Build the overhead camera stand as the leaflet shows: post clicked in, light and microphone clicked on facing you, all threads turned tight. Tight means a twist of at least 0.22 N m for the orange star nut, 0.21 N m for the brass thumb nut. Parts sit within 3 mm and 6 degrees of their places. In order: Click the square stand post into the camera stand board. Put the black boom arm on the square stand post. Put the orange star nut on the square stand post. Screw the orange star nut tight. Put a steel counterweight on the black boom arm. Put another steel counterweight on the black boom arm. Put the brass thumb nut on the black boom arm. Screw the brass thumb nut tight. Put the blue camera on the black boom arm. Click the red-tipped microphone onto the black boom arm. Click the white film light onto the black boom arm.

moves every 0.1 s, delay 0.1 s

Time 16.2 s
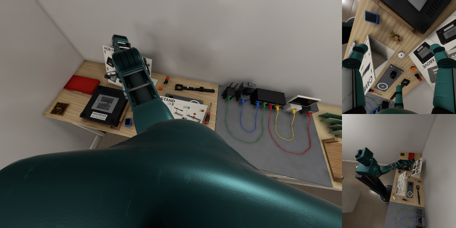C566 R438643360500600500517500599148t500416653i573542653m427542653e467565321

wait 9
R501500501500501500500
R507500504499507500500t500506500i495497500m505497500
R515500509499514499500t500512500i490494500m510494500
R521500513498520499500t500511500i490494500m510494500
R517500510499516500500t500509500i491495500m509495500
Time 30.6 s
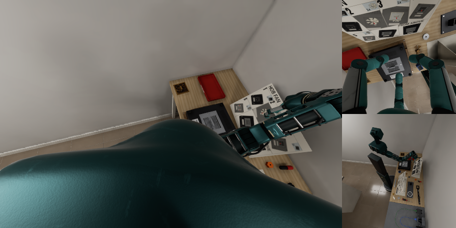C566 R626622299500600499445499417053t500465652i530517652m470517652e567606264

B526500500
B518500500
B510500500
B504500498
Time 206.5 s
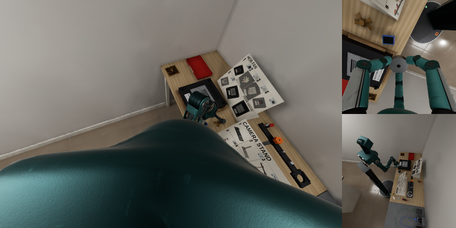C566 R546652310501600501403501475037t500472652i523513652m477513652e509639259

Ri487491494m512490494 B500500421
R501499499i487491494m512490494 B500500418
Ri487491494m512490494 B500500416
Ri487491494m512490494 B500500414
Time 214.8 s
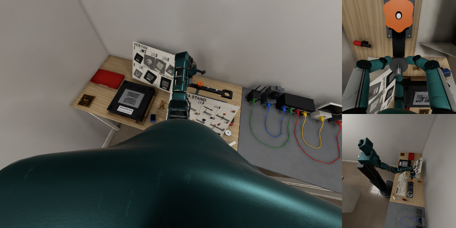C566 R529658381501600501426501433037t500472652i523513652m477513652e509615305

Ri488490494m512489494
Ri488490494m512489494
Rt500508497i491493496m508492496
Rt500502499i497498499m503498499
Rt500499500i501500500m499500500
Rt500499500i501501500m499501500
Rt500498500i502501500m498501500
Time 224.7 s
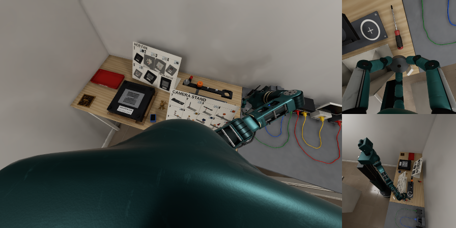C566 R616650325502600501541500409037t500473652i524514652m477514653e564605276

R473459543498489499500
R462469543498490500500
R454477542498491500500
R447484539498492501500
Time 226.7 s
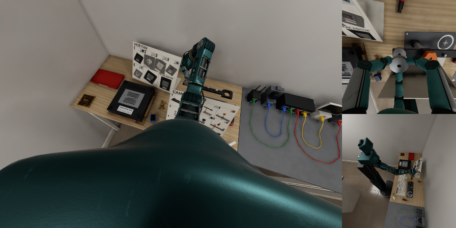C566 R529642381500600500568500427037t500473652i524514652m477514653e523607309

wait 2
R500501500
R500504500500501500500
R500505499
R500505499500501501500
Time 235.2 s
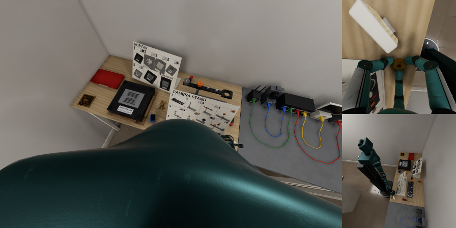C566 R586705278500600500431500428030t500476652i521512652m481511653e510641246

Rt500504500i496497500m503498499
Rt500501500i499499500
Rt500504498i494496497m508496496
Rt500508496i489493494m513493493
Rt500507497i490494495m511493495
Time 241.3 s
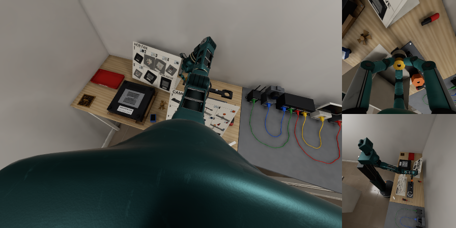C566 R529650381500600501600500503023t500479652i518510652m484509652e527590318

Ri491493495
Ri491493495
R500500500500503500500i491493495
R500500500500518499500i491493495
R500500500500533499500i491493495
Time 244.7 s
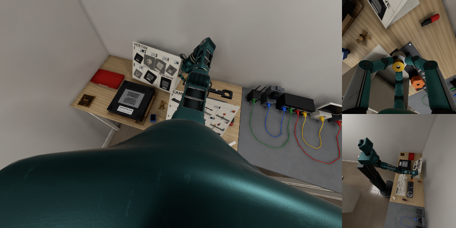C566 R529651382500600501600500504032t500476652i521512652m479512653e527588319

hold
Rt500504500i496498500m505497499
R500500500500502500500
R500500500500504500500t500504500i496497500m505497500
R500500499500509500500t500499500i496497500m501500500
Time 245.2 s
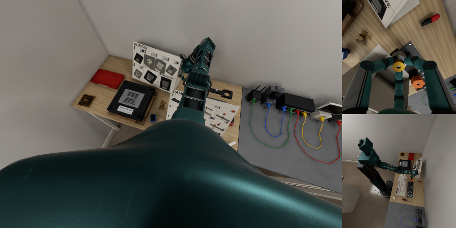C566 R529651382501600501600499503026t500478652i519511653m481511653e527588319

R501500500500524500500t500501500i499500500m501499500
R501500500500539500500t500505498i495497497m506496497
R500500499500549500500t500509496i491495495m510494494
R500499499500552500500t500511495i489494494m513492493
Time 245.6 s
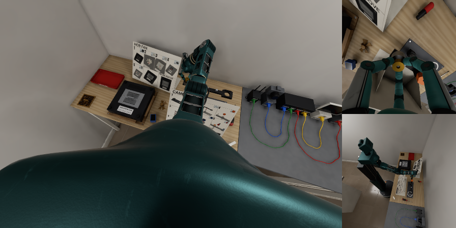C566 R529651382501600500596499472024t500478653i517510653m482510653e525599314

R500499500500553501500t500512495i489493494m513492493
R500498500500554501500i488493494m513492493
R500498500500554500500m513492493
R500498500501552499500m513492493
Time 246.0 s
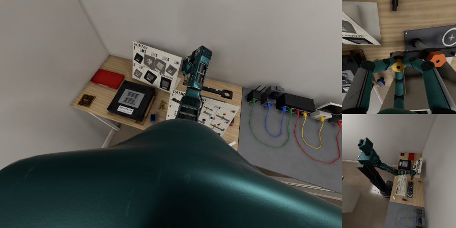C566 R529651381500600499550499413022t500480652i516509652m483510652e521612306

R499498500501536499500i489493494m513491493
R500497500501516500500
hold
hold
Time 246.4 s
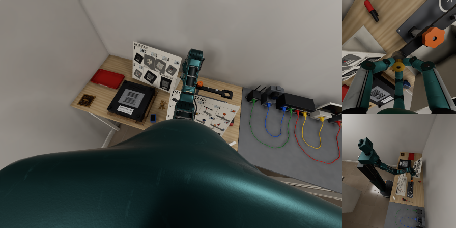C566 R529651381500600500501500400022t500480652i516509652m483510652e516616303

R500500499500500500500
hold
Ri489493494m513491493
Ri489493494m513491493
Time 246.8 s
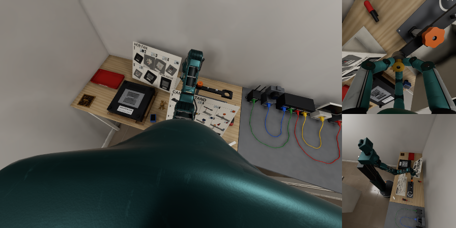C566 R529651381500600501500501400022t500480652i516509652m483510652e516616303

Rm512491493
R500499500t500505498i495497498m506496497
R500498501500499500500t500499500i500500501m500500501
R500497501500494500500i501501500m499500500
R500498500500487500500t500498500m499501500
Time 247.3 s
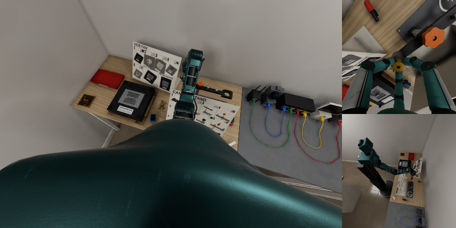C566 R529651382500600500502500400025t500479652i517510653m482511653e516616303

R500500500500475500500t500498500i501501499m499501499
R500500500500461500500t500498500i502501499
R500499500500452500500
R500499500500449500500
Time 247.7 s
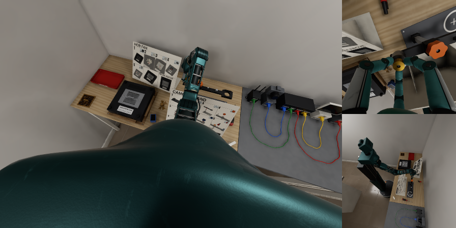C566 R529650381500600500543500410028t500476652i519511652m481511652e519614304

R500500501500449500500i501501501m499501500
R500500501500449500500i502501501
R500499501500453500500
R500499500500458500500
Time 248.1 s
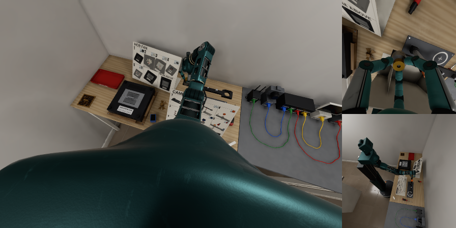C566 R529650382501600500592499462030t500476652i520512652m480512652e524603311

R500499500500463500500
R500499500500476501500
hold
R500500499500498500500
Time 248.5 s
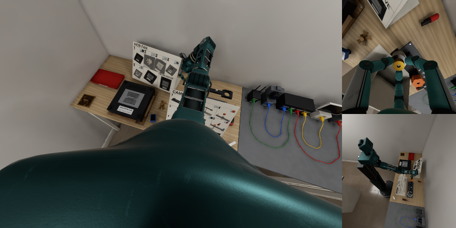C566 R529650382500600500600500504031t500476652i521512652m479512652e527588319

R500500500
hold
hold
R500500500500501500500t500502500i498499500m502499500
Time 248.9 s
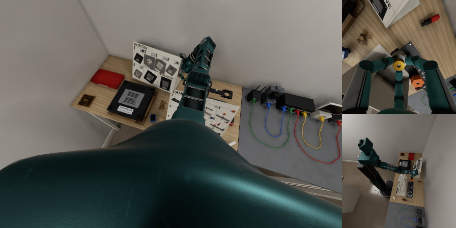C566 R529650382500600501600500505031t500476652i521512652m479512652e527588319

R500500500500502500500t500505500i496498500m504498500
R500500500500504500500
R500500500500509500500t500505500i496497500m504498500
R500500500500524500500t500500499i496497500m500500499
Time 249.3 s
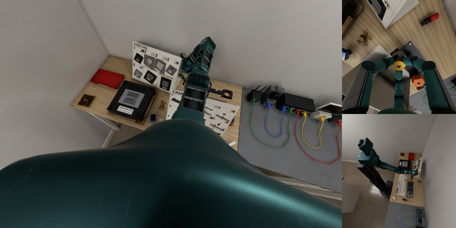C566 R529650382500600500600500500025t500479653i518510653m482511653e527589319

R501501500500539500500t500503499i497498499m503498499
R501501499500549500500t500507497i492496496m509495496
R500501499500553500500t500512495i488493493m514492493
R500501499500554500500t500513494i487493492m515491492
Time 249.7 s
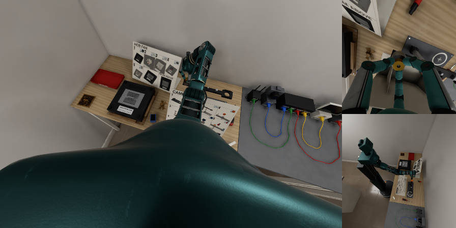C566 R529650382500600500584500447023t500480653i516509653m482510653e525603312

R500501499500554500500i488493493
R500501499500554500500t500512495
R500501500500552500500
R499501500500536500500
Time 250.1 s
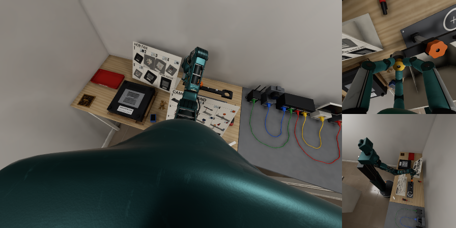C566 R529650381500600500523500403022t500481652i516509652m483510652e519614304

R499501500500516500500
Rt500510496i489494495m512492494
R500500500t500508497i492495496m509494496
Rt500507497i493496496m508495496
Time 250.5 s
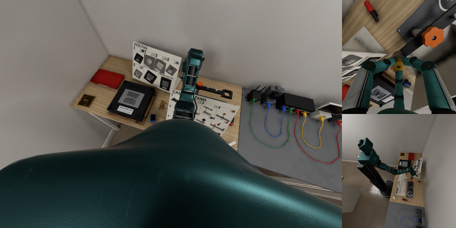C566 R529650382499600500500500400022t500481652i516509652m483510652e516615304

Rt500503499i497498499m504498499
R500501500500499500500t500500499i499500500m500500499
R500501500500493500500t500499500i501500500m499500500
R500501500500485500500t500498500i501501500m499501500
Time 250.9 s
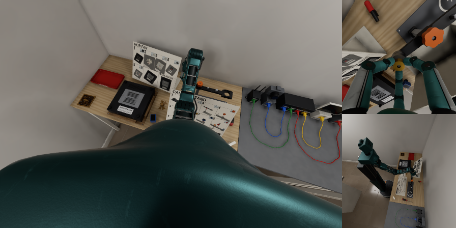C566 R529650382500600500502500400024t500479652i517510652m482511652e516615304

R500501500500472500500t500498500i502501500m498501500
R500500500500459500500t500498500i502501500m498501500
R500500500500451500500
R501500500500449500500
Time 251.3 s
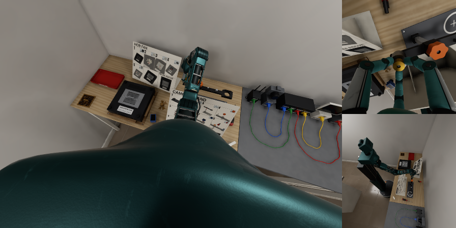C566 R529651381500600499546499411029t500477653i519511652m480512652e519613305

R501500501501449500500i501501500
R501499501501449501500t500499500
R500499500500453501500
R500499500500458500500
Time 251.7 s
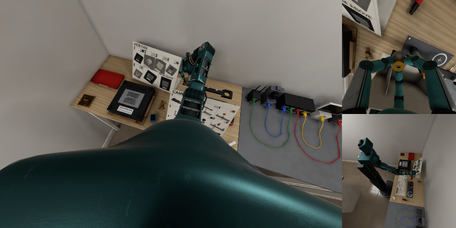C566 R529651381500600500593500464031t500476653i520512652m479512652e524603311

R500500500500465500500
R500500500500479500500
hold
Ri501500500
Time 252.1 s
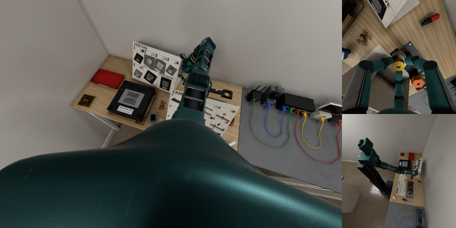C566 R529651381500600501600500504031t500476653i520512652m479512652e527588319

hold
Rt500504500i497498500m503498500
R500500500500501500500t500505500i496498500m504498500
R500500500500502500500t500505500i496497500m504498500
R500500500500504500500t500500499i496497500m504497500
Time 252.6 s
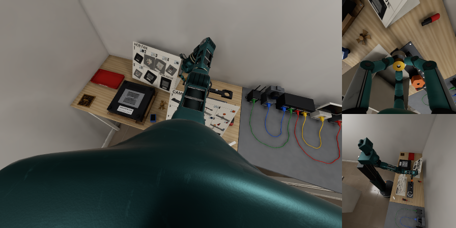C566 R529651381500600501600500504027t500478653i519511653m481511652e527588319

R500500500500510500500t500502499i499499499m501499499
R500500500500526500500t500506498i494496497m506496497
R500500500500540500500t500511496i489494494m511494494
R500500500500549500500t500513495i486492493m514492493
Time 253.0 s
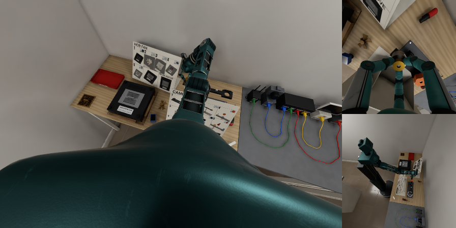C566 R529651382500600500599500486024t500479653i517510653m483510653e526595316

R500500500500553500500t500512495m514492493
R500499500500554500500
R500499500500554500500
R500499500500554500500
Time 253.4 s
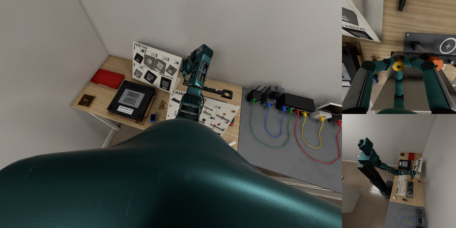C566 R529651382500600499564499423022t500480652i516510652m483510652e522610307

R500499500501551500500
R499499501501534500500
hold
R500499500500503500500
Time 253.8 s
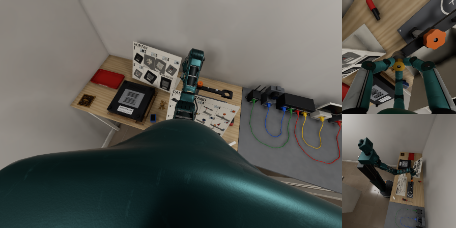C566 R529651382499600500503500400022t500481652i517510652m483510652e516616303

hold
hold
R500499500500499499500t500509496i490494495m511493494
R500499500500497499500t500503499i496498498m504497498
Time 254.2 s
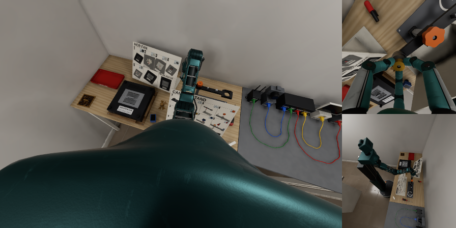C566 R529651381499600500500500400022t500481652i517510652m483510652e516616303

R500499500500491500500t500499500i501500500m499500500
R500499500500483500500t500499500m499501500
R500500500499469500500t500498500i501501500m499501500
R500500500499457500500t500498500i502501500m498501500
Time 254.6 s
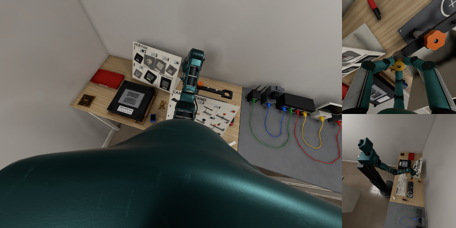C566 R529650382500600500513500401025t500479653i518510653m482511653e517615303

R501500500500450500500t500497500i502501500m498501500
R501500500500449501500
R500500500500449501500i501501500
R500499501500450500500
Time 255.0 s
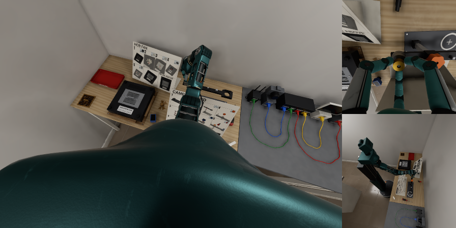C566 R529650382501600500571499430030t500476653i520512653m480512653e522609308

R500499501500454500500
R500499500500459500500
R500499500500467501500
R500499500500482501500
